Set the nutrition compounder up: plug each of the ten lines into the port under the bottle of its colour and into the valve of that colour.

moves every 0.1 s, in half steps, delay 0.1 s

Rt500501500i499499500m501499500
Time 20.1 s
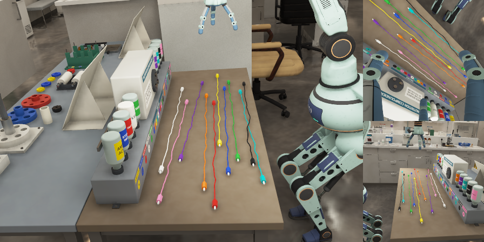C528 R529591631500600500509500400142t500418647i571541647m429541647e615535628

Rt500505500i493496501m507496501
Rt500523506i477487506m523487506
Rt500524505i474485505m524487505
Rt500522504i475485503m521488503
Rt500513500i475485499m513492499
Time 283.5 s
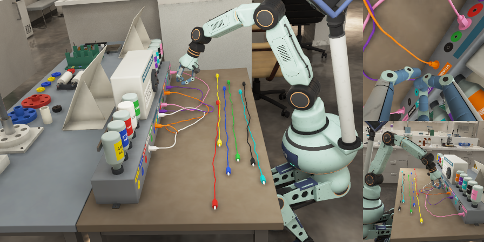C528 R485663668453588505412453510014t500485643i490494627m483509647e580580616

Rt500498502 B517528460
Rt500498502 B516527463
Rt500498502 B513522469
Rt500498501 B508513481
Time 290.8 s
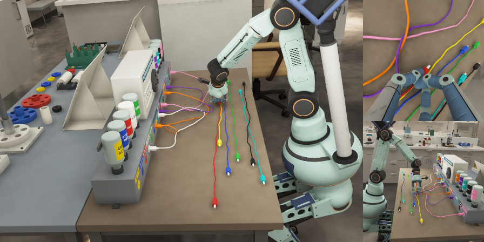C528 R529683649502582557588472538005t500494648i490495627m493512649e588574591

hold
hold
hold
R500488500502500504500
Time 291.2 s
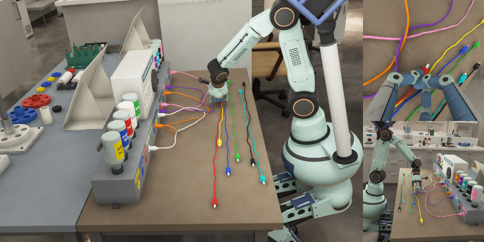C528 R529683649502582557588471538005t500493645i490494627m494512649e588574591

R500474500502500507500
R497460498498496509500
R491452496496490509500
R475454486492480507500
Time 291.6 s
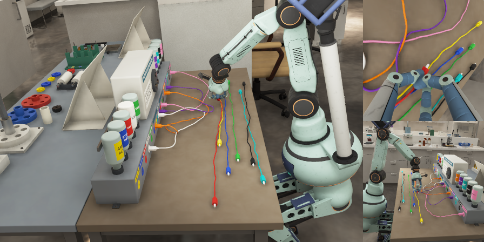C528 R528677649496582557589476540005t500493645i490494627m494512649e594573590

R459464478488472503500
R451476475486468502500
R450486477487466500500
R454490478488466499500
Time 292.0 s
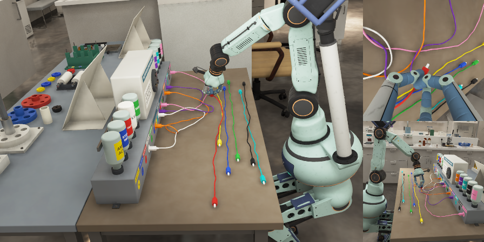C528 R520671645485586549580482557005t500493644i490494627m495512649e599572588

R454494478488464499500
R457496477489464501500
R456498479490464503500
R459498478493464502500
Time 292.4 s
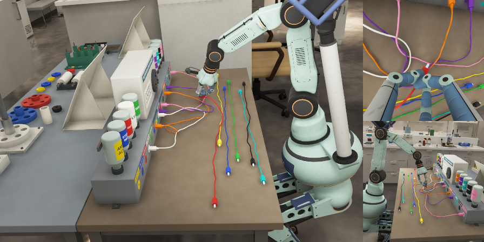C528 R509669639473590534560488579005t500493644i490494627m495512648e597573588

R459498478496462505500
R457500480498462506500
R456500479498464506500
R453500479500464507500
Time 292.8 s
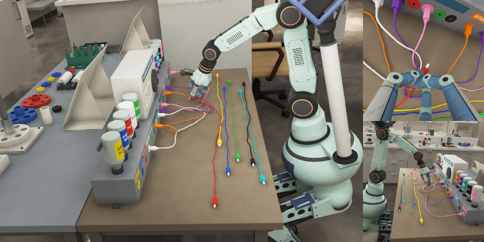C528 R499669634462590522536492593005t500493644i490494627m495512648e594573589

R453502479501464508500
R449504478503462510500
R444506477504464511500
R438512483504468511500
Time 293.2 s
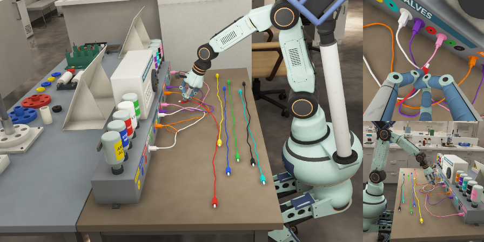C528 R488669629452587512511492599005t500493644i490494627m495512648e589574591

R437518487506472509500
R446520494504480505500
R457518500
R473512502499496502500
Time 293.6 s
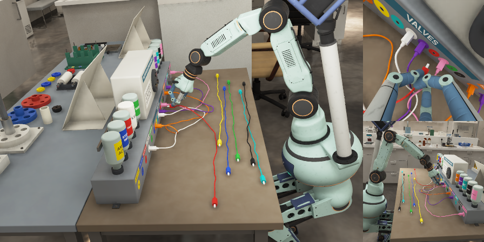C528 R475673627446584505494490599005t500493644i490494627m495512648e580577595

hold
hold
hold
hold
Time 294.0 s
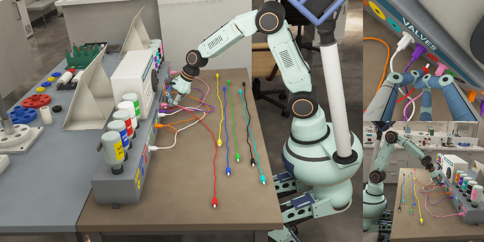C528 R473674627446584504492490599005t500493644i490494627m495512648e576578596

R497500500500502500500
R493498500501504498500
R491500498501504498500
R491500498500504500500
R491498498500504500500
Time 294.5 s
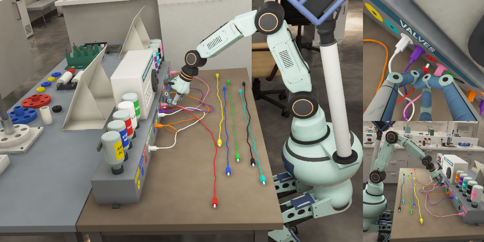C528 R472674627447584506494490599005t500493644i490494627m495512648e576579596

R491498498498504499500
R491500498498504499500
R492502501501504498500
R492500501
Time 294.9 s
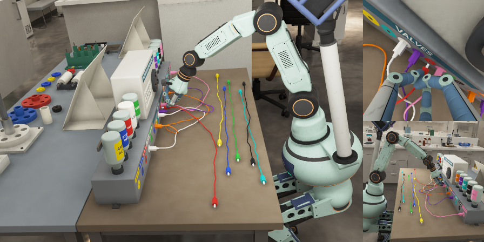C528 R470674627447585507498490599005t500493644i490494627m495512648e574579596

R492500501499500502500
R496502499500500510500
R500504500502498514500
R500500503500490503500
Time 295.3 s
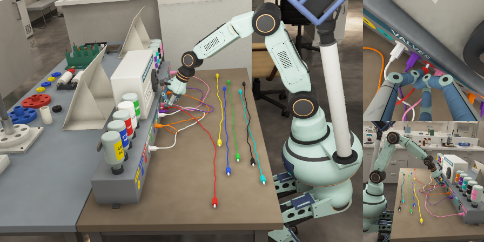C528 R468674627445583508499490599005t500493644i490494627m495512648e574580596

R495498506500486487500
R492496501497498480500
R492494497499512482500
R495498494501518496500
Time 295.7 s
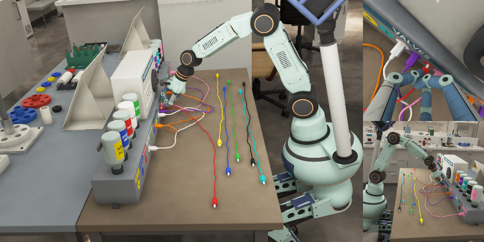C528 R468674627449586505493491599005t500493644i490494627m495512648e572581597

R499504494501516511500
R500504497501504516500
R498504503501492511500
R494500505500490503500
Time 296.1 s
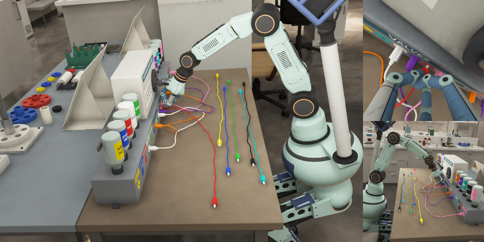C528 R467674626448585510503490599005t500493644i490494627m495512649e572580596

R493498502501496496500
R492498501500498493500
R492498501
hold
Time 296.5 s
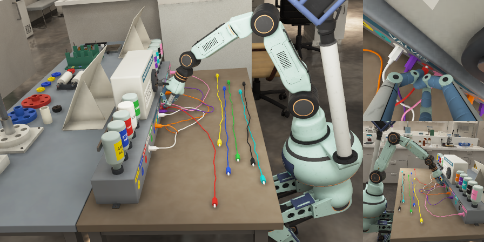C528 R467674627448585508498490599005t500493644i490494627m495512649e571581597

R496502502500500503500
R499502502
R500502500
hold
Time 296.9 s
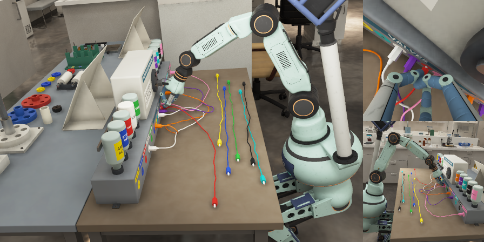C528 R466674627448585508498490599005t500493644i490494627m495512649e571581597

R500500500
hold
hold
hold
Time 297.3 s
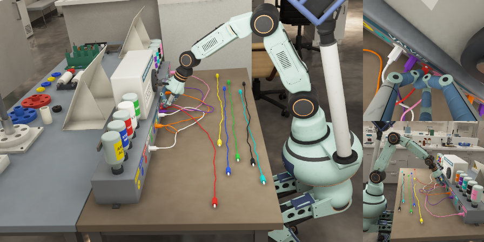C528 R467674627448585508498490599005t500493644i490494627m495512649e572581597

hold
Rt500489500m493504500
Rt500487497m489506500
Rt500486497m490506499
Rt500488500m491504500
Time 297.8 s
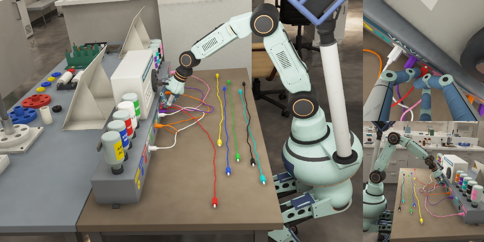C528 R466674627448585508498490599015t500483643i490494627m488515648e572581597

Rt500495503m496498500
Rt500499505m498495500
Rt500502505
hold
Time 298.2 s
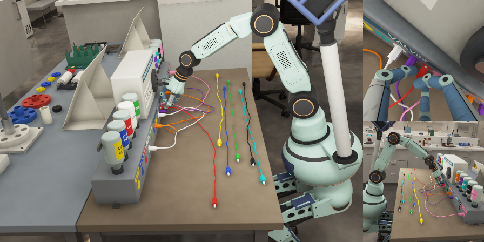C528 R466674627448585508498490599021t500479645i490494627m483514648e572581597

hold
R511498499503496500500m501499500
R521492499507488498500
R523490500520464497500
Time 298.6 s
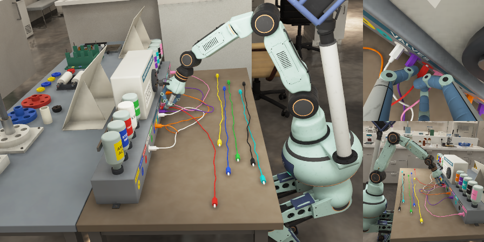C528 R468673627448585508495488599019t500480647i490494627m483512648e572580597

R519492502533440493500m500499499
R514494501543424490500m499499499
R508494499547414491500
R503498500547410491500
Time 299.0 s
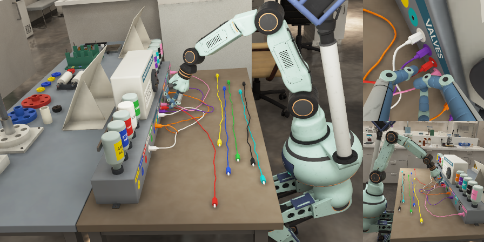C528 R472672627449586506451466580019t500479647i490494627m483511647e576579596

R500500500549410489500m499500500
R500500500546418490500
R500500500538432494500
R500500500522458497500
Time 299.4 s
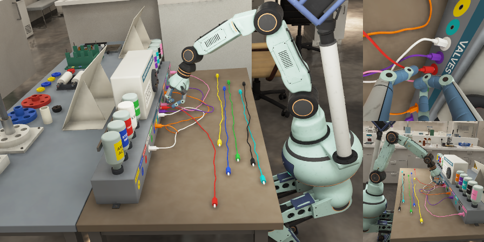C528 R472672627453588504414453521019t500480647i490494627m482511647e575579596

hold
R500500500501498498500
hold
hold
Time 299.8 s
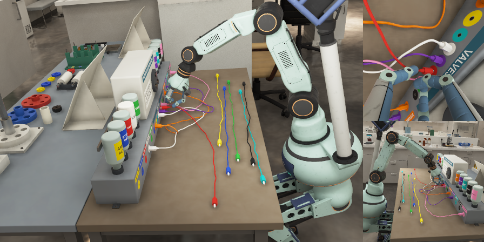C528 R472672627453588504412453507019t500479647i490494627m482511647e575579596

R499500502t500510501i509505496m503498490
R499502504t500525498i526515481m502498467
R498506506t500526496m500499465
R497510508t500509499
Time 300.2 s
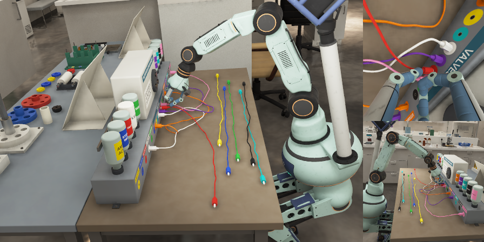C528 R472672627453588504412453507000t500495648i504502615m487507626e574579596

R498508506t500501500m497502493
Ri503502500m498501496
R497500500t500499500
R493500500
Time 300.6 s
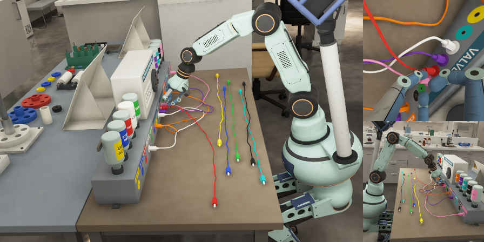C528 R472673628453588504412453508009t500501647i516509608m484509609e573580597

R491498498
R491496498
R490496500
R488498499
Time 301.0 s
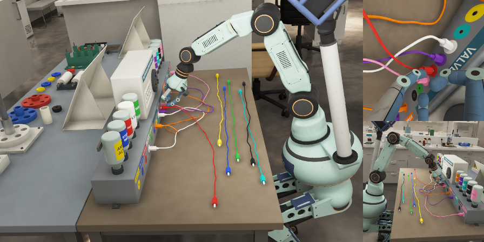C528 R470673628454588504412453507011t500497648i516510608m483509608e572580597

R486496499t500504498
R483492499t500506497
R482494501
R483500502
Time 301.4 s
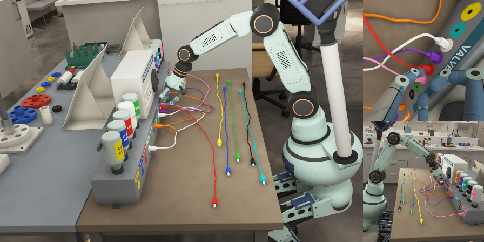C528 R469671628454589504412454507014t500493650i516510608m483509608e572581597

R483502502t500510495
R483500502t500511495
R482500501t500512494
R482500501
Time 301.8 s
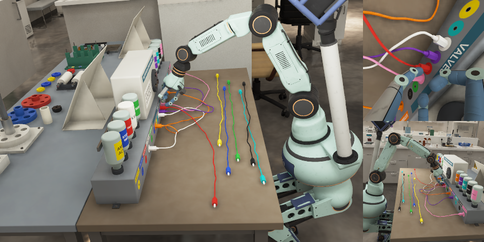C528 R467671628455589504411454507016t500490651i516510608m483509608e570581598

R482500501t500516492
Rt500518491
R483500502t500520490
Rt500522489
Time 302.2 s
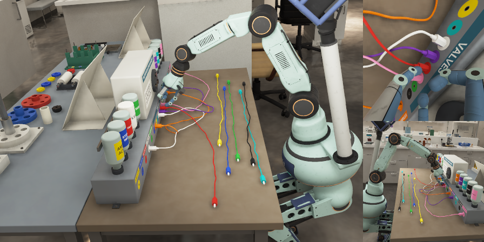C528 R467670628455589504411455508017t500488652i516510608m483509608e570582598

Rt500523488
R482500501t500525487
R482502501t500526486
R484506501t500528485
R506512499t500529484
R524514498t500529483
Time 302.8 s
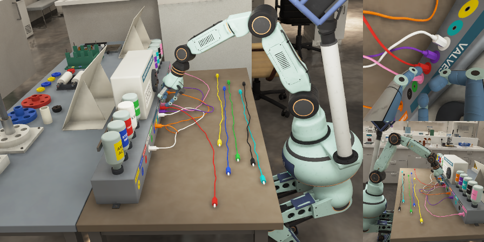C528 R467671628455589504411455508017t500489652i516510608m483509608e569582598

R523498500t500528481
R513480500t500514490
R506484499t500492506
Rt500484512
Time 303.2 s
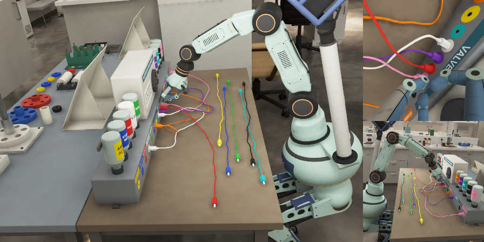C528 R471670628453588504412453507022t500519634i516510608m483509608e574580597

Rt500484511
hold
Rt500503496i491495503m509495503
Rt500493501
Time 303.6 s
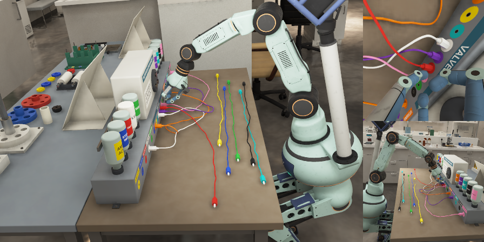C528 R471670628453588504412453508010t500502646i516509609m483509608e574579597

Rt500482504i491494503m510495503
Rt500483504i490494502m510495502
Rt500482502i490494501m509495502
Ri489495501m508497503
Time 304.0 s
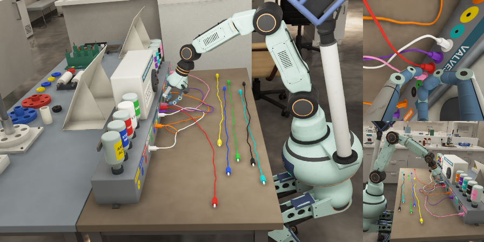C528 R471670628453588504412453508004t500487648i508503616m492503615e574579597

Rt500495499i489496501m507499504
Rt500502497i488496501m507500504
Rt500504497i488496500m506501505
Rt500504496i488496500m505502505
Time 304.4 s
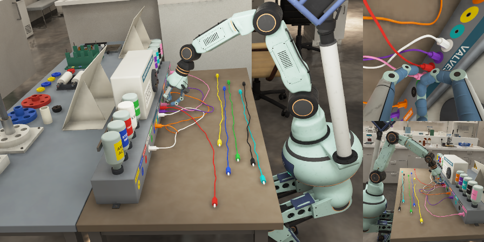C528 R471670628453588504412453508005t500481646i504499626m492500625e574579597

Rt500504496i488496500m503502506
Rt500504496i488496499m502503506
Ri488496496m501503506
R503498500m501504506
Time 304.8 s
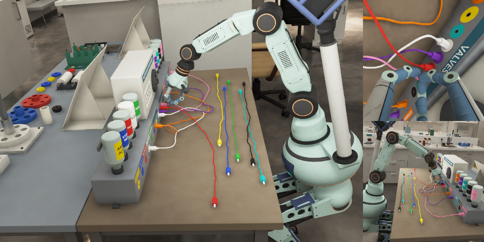C528 R471670628453588504412453508003t500485643i500497633m489503635e574579597

R507484498500500503500t500502499m499502506
R512472491501500506500m497502506
R516470472499498504500m495503506
R519476452498494503500m496503505
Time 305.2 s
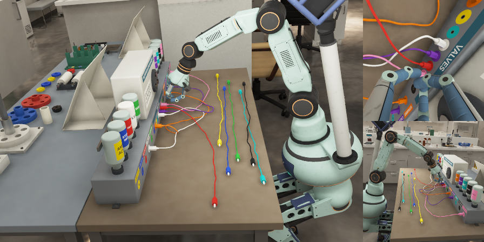C528 R473666626451587504413451507010t500487641i490494628m487507643e577578595

R521484433494492501500
R524490420493490500500
R525494405491486498500
R525498401488486499500
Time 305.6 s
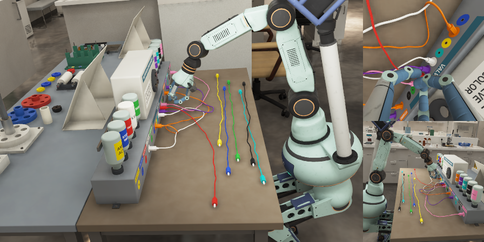C528 R478663611451587498413451504013t500487641i490494627m484510647e585575592

R527500395487486497500t500499501
R526500394487486497500t500499502
R526502394488484496500t500499502
R525502395486484495500t500499501
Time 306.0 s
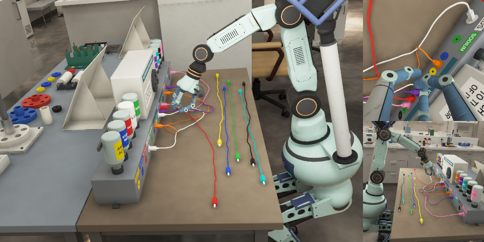C528 R483663587453587485412452499014t500486643i490494627m484510647e592574591

R525502395486484495500t500499501
R524502393486484495500t500499501
R525502395485484493500t500498502
R524504393485484493500t500497502
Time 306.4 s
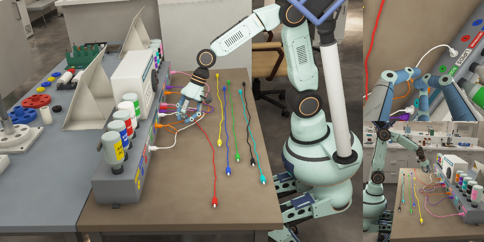C528 R489663565458587473411455493014t500485644i490494627m484510647e594573591

R523504394486484492500t500496502
R523504394486486492500
R523504394488486493500
R524506393489484491500
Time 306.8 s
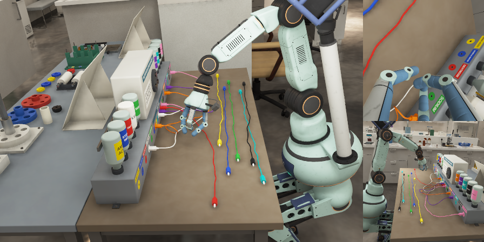C528 R494664542466586461410459487017t500481646i490494627m484510647e590574591

R524506393489484491500
R522506396489486491500
R523506394489486491500
R523508391489486491500
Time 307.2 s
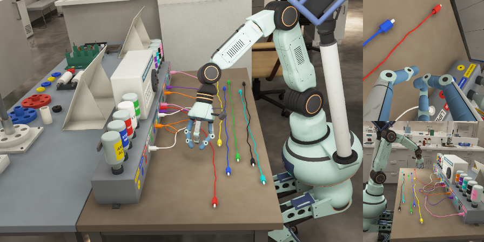C528 R500665519476584452409463480017t500481647i490494627m484510647e584576588

R524508390490486493500
R523508394492486494500
R522510399492486494500
R520512405492488494500
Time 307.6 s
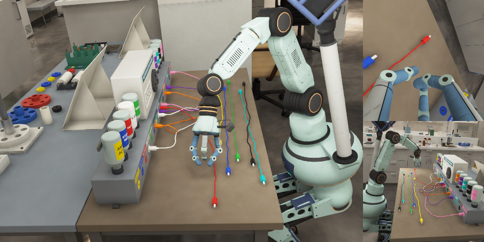C528 R505667495486582445410467473017t500481647i490494627m484510647e576579581

R517518415494490495500
R515522431495492496500
R510530454499494494500
R505536476502496494500
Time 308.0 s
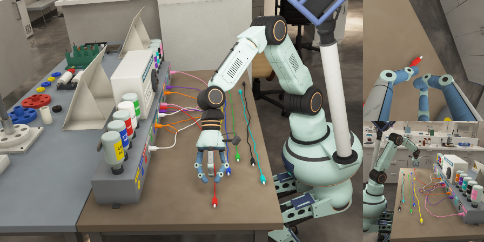C528 R509671478493581442411469468017t500481647i490494627m484510647e570584572

R502526491
hold
hold
hold
R500510490
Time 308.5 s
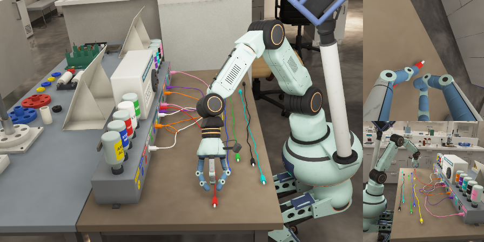C528 R509675476495582442410471466017t500481647i490494627m484510647e567587569

R502520481
R502530481502502501500
R500530490
R501528496
